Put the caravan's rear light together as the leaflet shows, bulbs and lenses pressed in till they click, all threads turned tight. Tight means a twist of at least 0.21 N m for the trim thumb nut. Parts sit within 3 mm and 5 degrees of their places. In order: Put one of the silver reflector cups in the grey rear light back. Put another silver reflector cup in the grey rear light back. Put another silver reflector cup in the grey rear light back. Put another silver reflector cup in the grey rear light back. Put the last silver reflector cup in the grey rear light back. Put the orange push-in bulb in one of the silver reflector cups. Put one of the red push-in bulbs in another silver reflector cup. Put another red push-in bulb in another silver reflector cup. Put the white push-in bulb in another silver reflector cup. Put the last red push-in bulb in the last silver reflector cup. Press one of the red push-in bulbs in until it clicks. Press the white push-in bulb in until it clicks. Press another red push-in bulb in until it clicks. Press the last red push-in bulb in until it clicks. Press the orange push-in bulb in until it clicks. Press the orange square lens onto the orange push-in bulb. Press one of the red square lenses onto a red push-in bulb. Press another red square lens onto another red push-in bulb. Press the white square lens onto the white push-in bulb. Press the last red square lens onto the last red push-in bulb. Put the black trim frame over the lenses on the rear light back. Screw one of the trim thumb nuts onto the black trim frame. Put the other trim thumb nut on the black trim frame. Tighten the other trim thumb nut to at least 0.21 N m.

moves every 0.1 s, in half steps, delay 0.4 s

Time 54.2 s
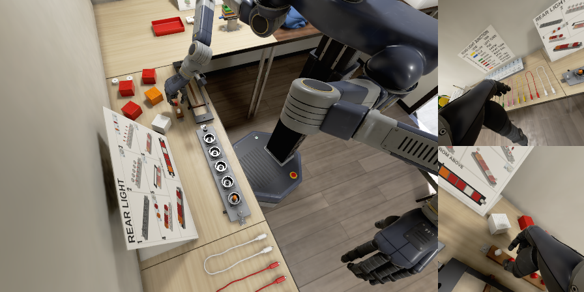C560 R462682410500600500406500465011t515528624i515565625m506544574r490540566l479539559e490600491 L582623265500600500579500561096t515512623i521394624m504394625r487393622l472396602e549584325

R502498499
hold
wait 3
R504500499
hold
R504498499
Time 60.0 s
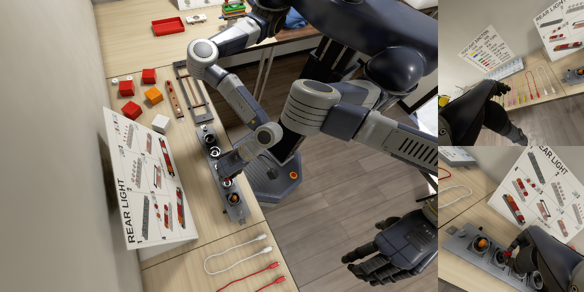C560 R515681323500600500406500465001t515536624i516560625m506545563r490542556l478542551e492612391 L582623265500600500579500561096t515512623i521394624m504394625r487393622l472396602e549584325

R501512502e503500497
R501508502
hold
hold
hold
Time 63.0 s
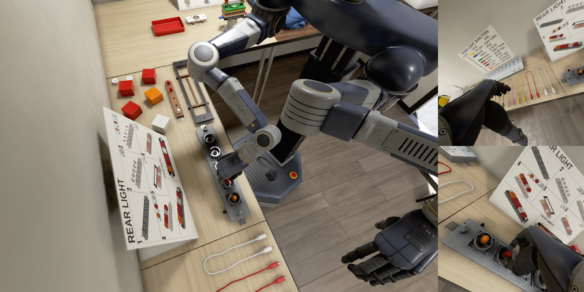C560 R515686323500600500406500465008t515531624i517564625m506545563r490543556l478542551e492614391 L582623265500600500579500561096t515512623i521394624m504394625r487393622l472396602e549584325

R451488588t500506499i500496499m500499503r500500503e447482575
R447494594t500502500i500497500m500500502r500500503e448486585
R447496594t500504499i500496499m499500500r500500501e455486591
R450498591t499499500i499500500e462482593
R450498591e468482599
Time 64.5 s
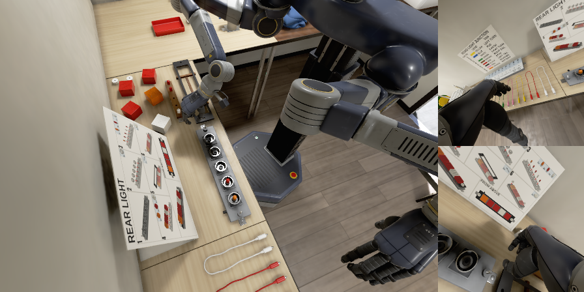C560 R480678384500600500406500465010t515529624i515565625m506543574r490540566l479539559e474598456 L582623265500600500579500561096t515512623i521394624m504394625r487393622l472396602e549583325

R448500591
R450500591
R451502588e566482557
R456504582i499500500m501500500e558496547
R459506575e543492531
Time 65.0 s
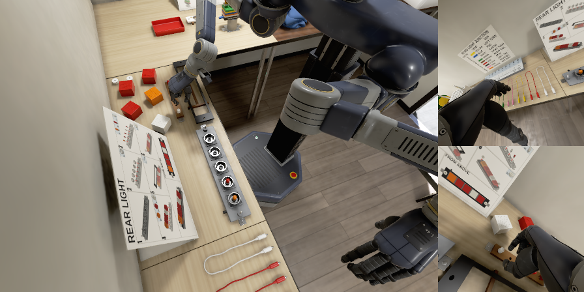C560 R466679410500600500406500465010t515529624i516565625m506543574r490540566l479539559e489591487 L582623265500600500579500561096t515512623i521394624m504394625r487393622l472396602e549583325

R469512556e525492516
R480516539e511500507
R491510521
R496502508
hold
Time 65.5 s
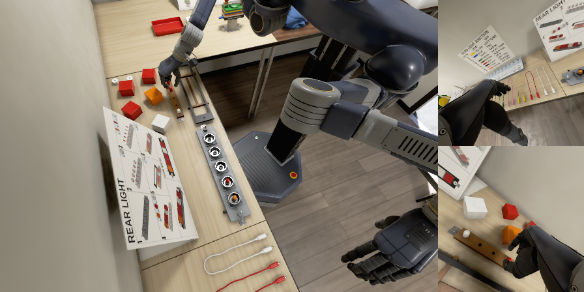C560 R455680430500600500406500465010t515529624i515565625m506544574r490540566l479539559e506587502 L582623265500600500579500561096t515512623i521394624m504394625r487393622l472396602e549583325

hold
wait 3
R505500496
hold
hold
hold
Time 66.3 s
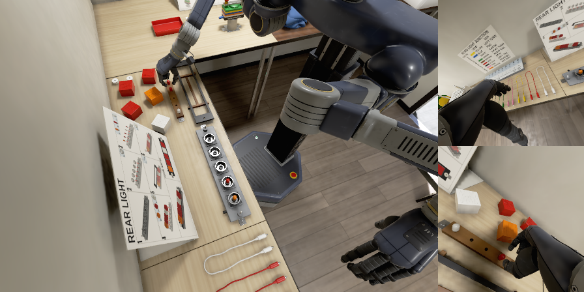C560 R451682436500600500406500465010t515529624i515565625m507544574r490540566l479539559e508587503 L582623265500600500579500561096t515512623i521394624m504394625r487393622l472396602e549584325

R502510499
R504520499
R504526499
R503524501t500503500i500497500
R501516502t500504500
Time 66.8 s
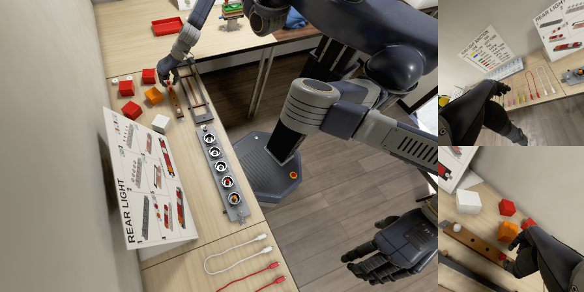C560 R452683435500600500406500465010t515529624i515565625m507544574r490540566l479539559e507588503 L582623265500600500579500561096t515512623i521394624m504394625r487393622l472396602e549584325

R501506502i500496500
Rt500503500i500496500
Rt500503500i500496500
Rt500503500i500496500
R504494499t500501500i500498500
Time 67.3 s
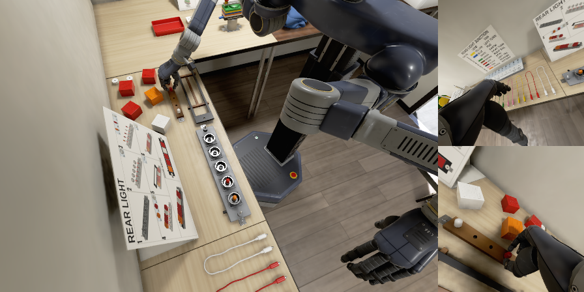C560 R452689435500600500406500465006t515531624i515563625m507543574r490540566l479539559e507595504 L582623265500600500579500561096t515512623i521394624m504394625r487393622l472396602e549584325

R504476499t501506498i501493498m500500499r500500498l500500499
R505454496t501512496i502488495m500500497r500500497l500500497
R515434477t501513496i502487495r500500497l501500497e509462497
R528428455t501514496i502487496m500500497r500500497e507490502
R542440434m500500497r500500497l501501498
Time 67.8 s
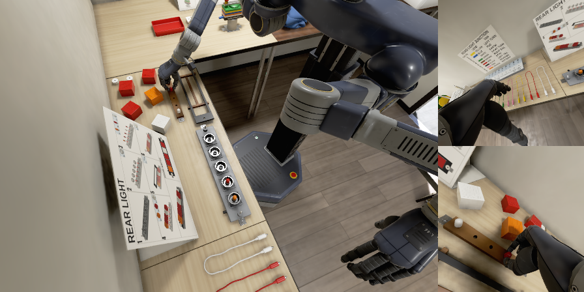C560 R452688435500600500406500465003t515533624i516560626m507543574r490540566l479539559e507595504 L582623265500600500579500561096t515512623i521394624m504394625r487393622l472396602e549584325

R552460417m500500497r500500497l500500498
R556476409t502513496i503486495m500500497r500500497l500500498
R557488406m500500497r500501497l500500498e421520435
R557494406e415520419
R559498406i501487495m500500497r500501498l500501498e413526404
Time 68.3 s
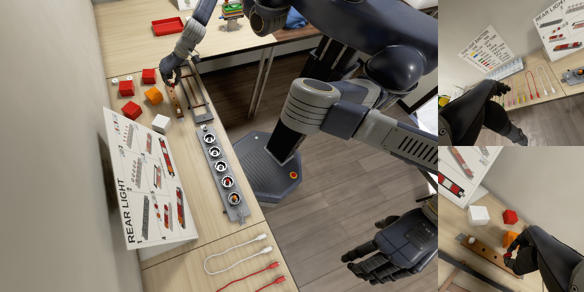C560 R457673426500600500406500465001t515535624i516558626m507544570r490540562l479539556e507589503 L582623265500600500579500561096t515512623i521394624m504394625r487393622l472396602e549584325

R559500406e419528385
R557500406e430524374
R557498406m500501498r500501499l500501499e446524364
R559498406e460524361
R559500406e475522362
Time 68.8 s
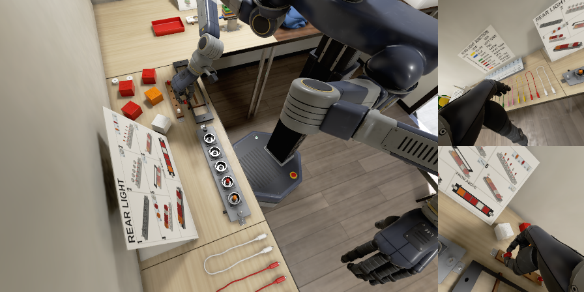C560 R474670398500600500406500465001t515535624i517558626m507544565r490541558l479540552e486594484 L582623265500600500579500561096t515512623i521394624m504394625r487393622l472396602e549583325

R559500406r499501499e490520363
R559500406e504518366
R557502406e513518378
R557508411e525520384
R554514416e530520397
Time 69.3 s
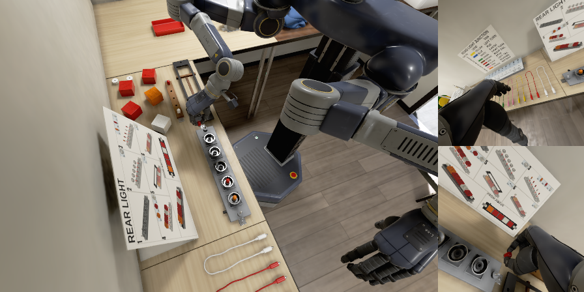C560 R488670374500600500406500465002t515535624i516558625m507545563r490542556l478541551e472601448 L582623265500600500579500561096t515512623i521394624m504394625r487393622l472396602e549584325

R548524423e533524411
R540534434e535528427
R529540457e525526452
R516540479
R506526493
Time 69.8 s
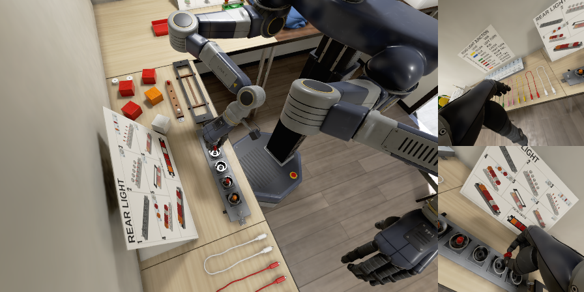C560 R504672347500600501406500465002t515535624i516558625m507545563r489542556l478542551e477606415 L582623265500600500579500561096t515512623i521394624m504394625r487393622l472396602e549583325

R500508500
hold
hold
hold
hold
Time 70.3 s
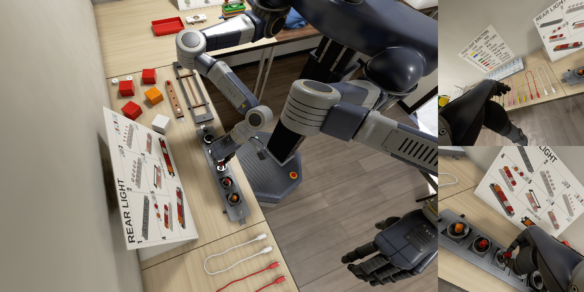C560 R510681338500600500406500465002t515535624i516558625m507545563r489542556l478542551e483612403 L582623265500600500579500561096t515512623i521394624m504394625r487393622l472396602e549584325

hold
R500498504
Rt503513496r500501500
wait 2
R501508504
R500516504
R499518503
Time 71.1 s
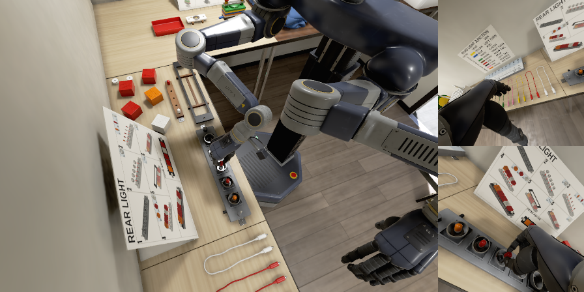C560 R509681338500600500406500465002t515535624i516558625m507545563r490543556l478542551e483612403 L582623265500600500579500561096t515512623i521394624m504394625r487393622l472396602e549584325

R501514502
R503508501
hold
hold
R500498504
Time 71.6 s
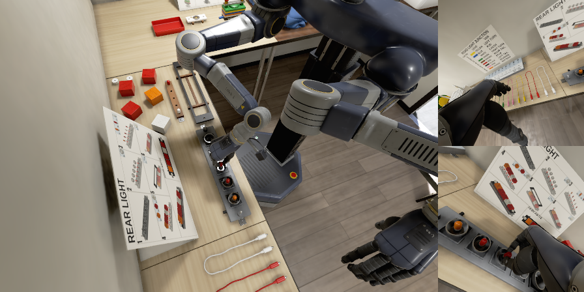C560 R509684338500600500406500465002t516535624i516558625m507545563r490543556l478542551e483614403 L582623265500600500579500561096t515512623i521394624m504394625r487393622l472396602e549584325

R500488504
R501488502
R501492502
hold
hold
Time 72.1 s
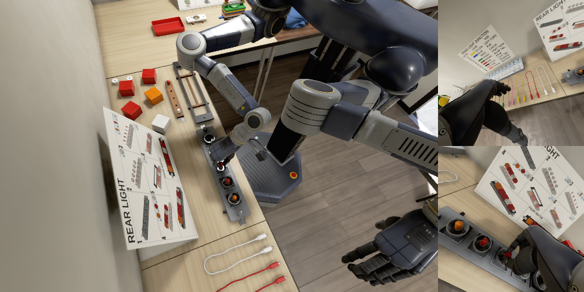C560 R509684338500600500406500465002t516535624i516558625m507545563r490543556l478542551e483614403 L582623265500600500579500561096t515512623i521394624m504394625r487393622l472396602e549584325

hold
R501510504
R501518504e503504497
R501514504
hold
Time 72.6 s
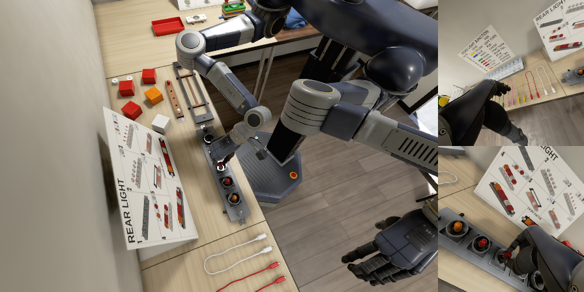C560 R509682338500600500406500465002t516534624i516558625m507545563r490543556l478542551e483613403 L582623265500600500579500561096t515512623i521394624m504394625r487393622l472396602e549584325

hold
hold
R499496503
R500488504
R501488502
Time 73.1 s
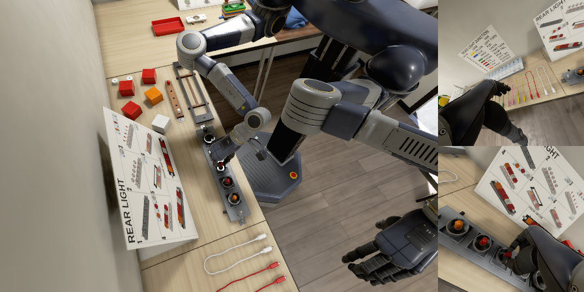C560 R509684338500600500406500465002t516534624i516558625m507545563r490543556l478542551e483614403 L583623265500600500579500561096t515512623i521394624m504394625r487393622l472396602e549583325

hold
hold
hold
hold
R499508503
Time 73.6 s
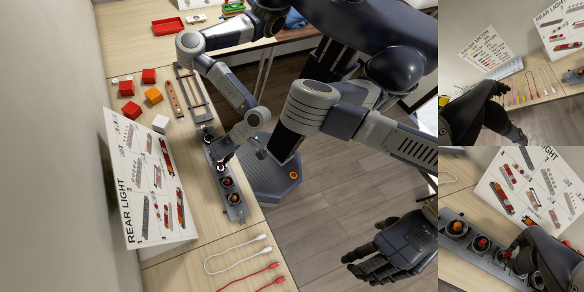C560 R509683338500600500406500465002t516534624i516558625m507545563r490543556l478542551e483613404 L582623265500600500579500561096t515512623i521394624m504394625r487393622l472396602e549583325

R499518503
R499514503
hold
hold
Rt501513495
hold
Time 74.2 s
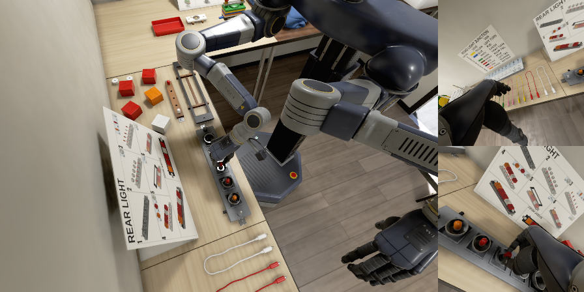C560 R509684338500600500406500465002t516534624i516558625m507545563r490543556l478542551e483614403 L582623265500600500579500561096t515512623i521394624m504394625r487393622l472396602e549583325

R501496502
R501488502
R501488502
R501492502
hold
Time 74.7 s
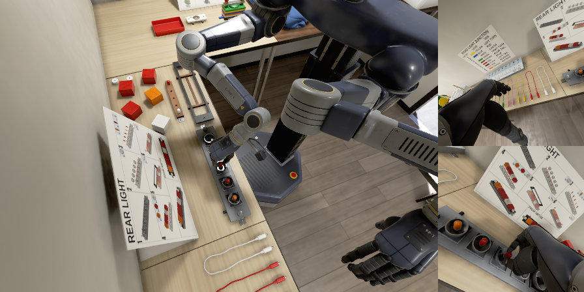C560 R509684338500600500406500465002t516534624i516558625m507545563r490543556l478542551e483614404 L582623265500600500579500561096t515512623i521394624m504394625r487393622l472396602e549583325

hold
hold
R501510504
R502518506e503506497
R502514506
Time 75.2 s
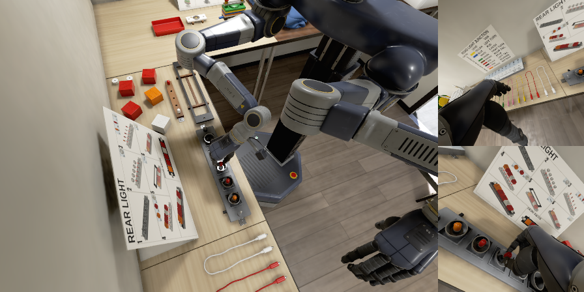C560 R509682338500600500406500465002t516534624i516558625m507545563r490543556l478542551e483613404 L582623265500600500579500561096t515512623i521394624m504394625r487393622l472396602e549583325

hold
hold
hold
R501496502
R501488502
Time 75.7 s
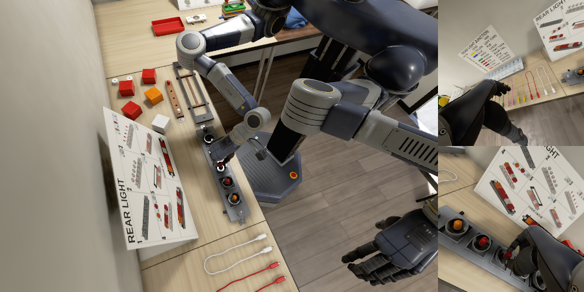C560 R509684339500600500406500465002t516534624i516558625m507545563r490543556l478542551e483614403 L583623265500600500579500561096t515512623i521394624m504394625r487393622l472396602e549583325

R501488502
R501490504
hold
R501498502
hold
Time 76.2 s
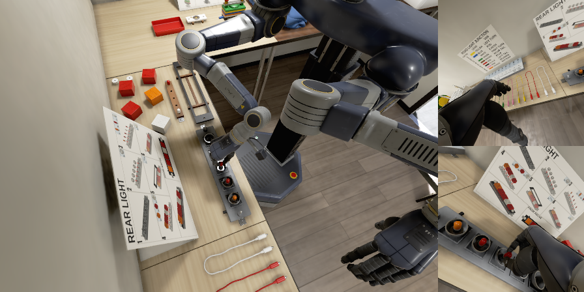C560 R509683338500600500406500465002t516534624i516558625m507545563r490543556l478542551e483613404 L582623265500600500579500561096t515512623i521394624m504394625r487393622l472396602e549584325

hold
R498504501
R497510497
R497514499
R500512500
Rt500513496
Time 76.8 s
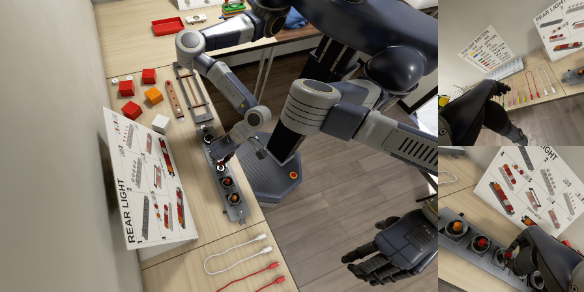C560 R509682338500600500406500465002t516534624i516558625m507545563r490543556l478542551e483613404 L582623265500600500579500561096t515512623i521394624m504394625r487393622l472396602e549583325

R501506502
hold
hold
R501496502
R501488504e501490497
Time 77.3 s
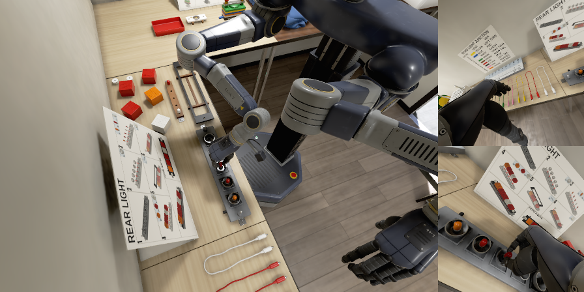C560 R508684338500600500406500465002t515534624i516558625m507545563r490543556l478542551e483614403 L583623265500600500579500561096t515512623i521394624m504394625r487393622l472396602e549583325

R501488502
R501492502
hold
hold
hold
